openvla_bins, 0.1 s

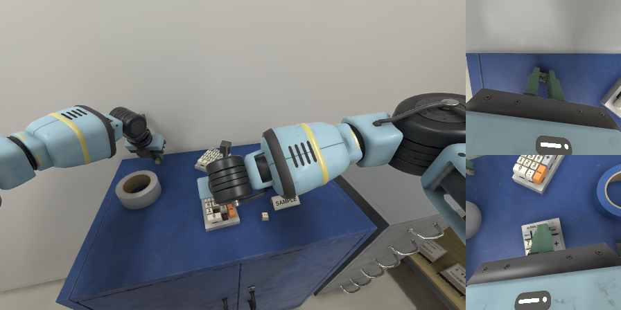R -40 96 498, -16 26 95, 97 -16 21, 0. L -289 8 658, 0 47 88, 100 1 -1, 17. Base. Camera 434, 0 -79 -62

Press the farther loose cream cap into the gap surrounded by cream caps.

128 130 130 128 128 128 0 128 128 128 128 128 128 35 128 128 128
